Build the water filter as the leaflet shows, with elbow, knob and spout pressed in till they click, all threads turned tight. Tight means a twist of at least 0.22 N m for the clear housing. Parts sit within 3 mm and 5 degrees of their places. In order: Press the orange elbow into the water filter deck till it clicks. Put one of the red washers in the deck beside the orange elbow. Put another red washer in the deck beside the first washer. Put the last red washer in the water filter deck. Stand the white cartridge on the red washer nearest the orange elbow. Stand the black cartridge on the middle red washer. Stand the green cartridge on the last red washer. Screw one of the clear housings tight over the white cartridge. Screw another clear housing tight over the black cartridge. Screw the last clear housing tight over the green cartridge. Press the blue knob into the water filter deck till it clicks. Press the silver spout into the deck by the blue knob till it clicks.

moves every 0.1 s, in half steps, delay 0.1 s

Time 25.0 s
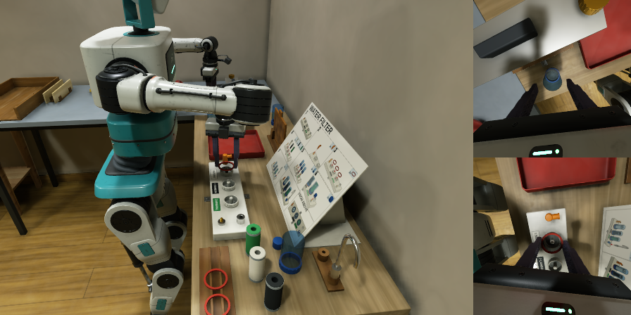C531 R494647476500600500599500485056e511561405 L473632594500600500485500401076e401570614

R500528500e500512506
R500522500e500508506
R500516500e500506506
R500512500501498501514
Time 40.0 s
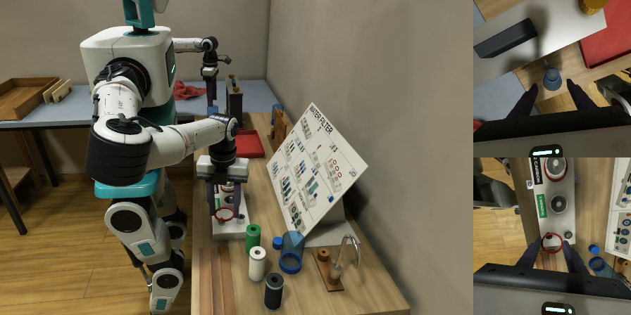C531 R495643412500600499599500486056e463555348 L473632594500600500485500401076e401570614

R515508591e602484566
R511518570e574500557
R506520538503500500500e539504535
R503512511e510506510
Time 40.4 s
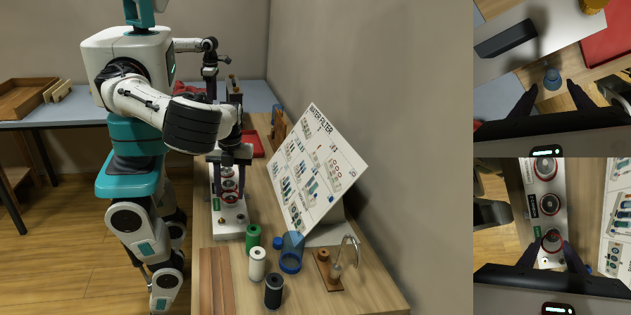C531 R498645432500600499599500486056e486552363 L473632594500600500485500401076e401570614

R503504500e497506497
R501502499e499500499
hold
hold
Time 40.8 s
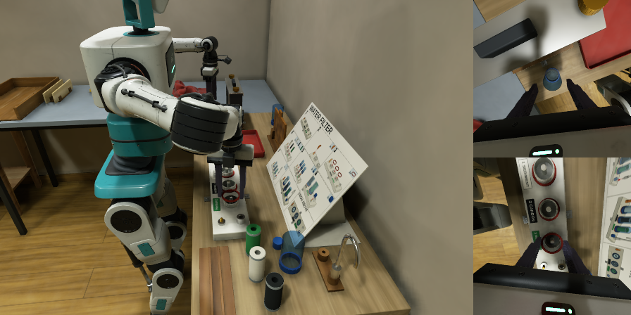C531 R498647434500600501599500486056e487553364 L473632594501600500485500401076e401570614

R500514500
R501528501499502501500
R501530501
R500524500
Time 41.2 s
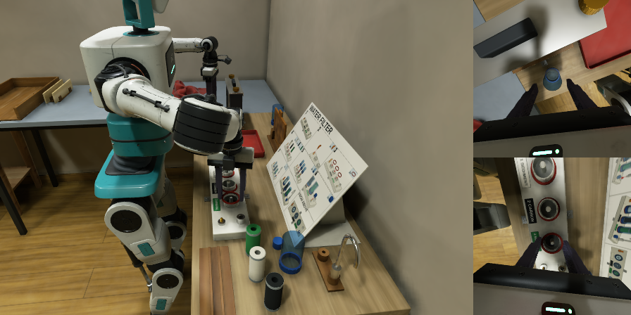C531 R499650434499600500599501485056e489554365 L473632594500600500485500401076e401570614

R500516500
R500510500501500499514
R500506500
hold
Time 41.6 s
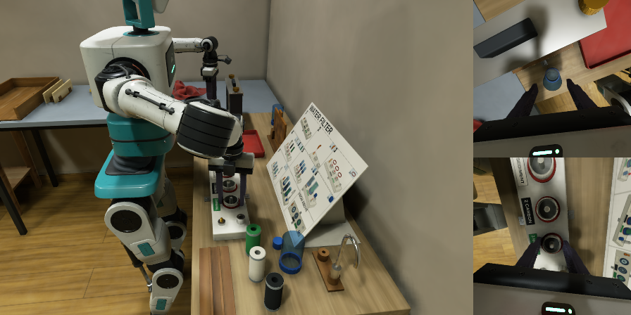C531 R499654434500600500599500485056e489556366 L473632594500600500485500401076e401570614

hold
hold
hold
R500476500500500500490
R502452493
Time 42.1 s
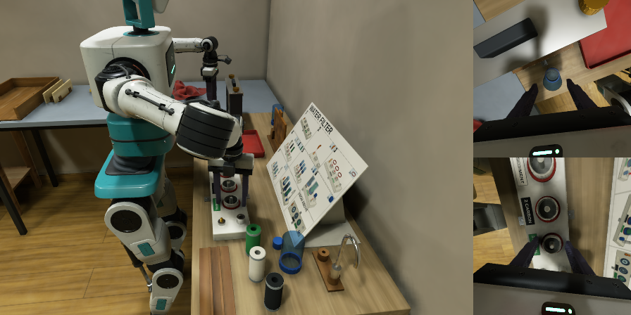C531 R498654434500600500599500485070e489556365 L473632594500600500485500401076e401570614

R509450466
R518458435
R523460417499500501500
R529460409
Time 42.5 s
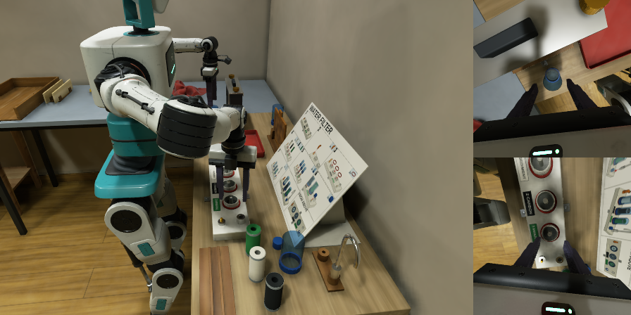C531 R501644426500600501599500485060e480553358 L473632594500600500485500401076e401570614

R530462404
R529466400
R528474399
R528480399
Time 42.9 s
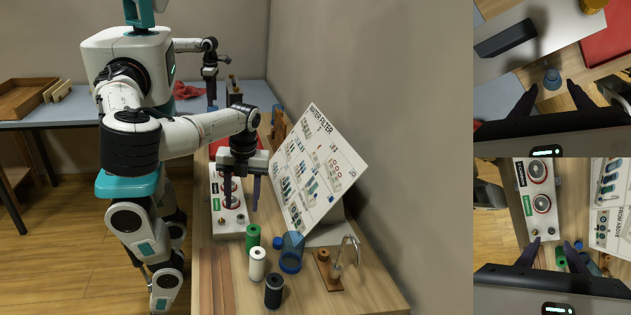C531 R507636405499600501599501485060e461554347 L473632594500600500485500401076e401570614

R525490396497498500500
R525496396
R522502407
R519504424
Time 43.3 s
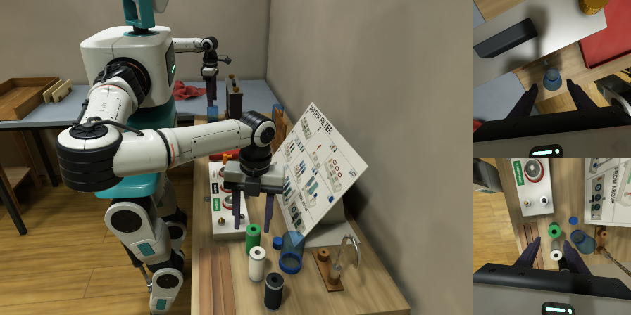C531 R513633382499600500599501485060e449557344 L473632594501600500485500401076e401570614

R511508456
R503510486
R500506500
hold
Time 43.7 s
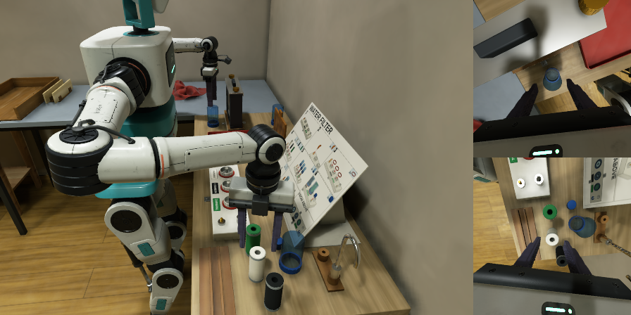C531 R515634372499600500599501485060e446558344 L473632594500600500485500401076e401570614

hold
hold
R500526503
R501550504500502497500
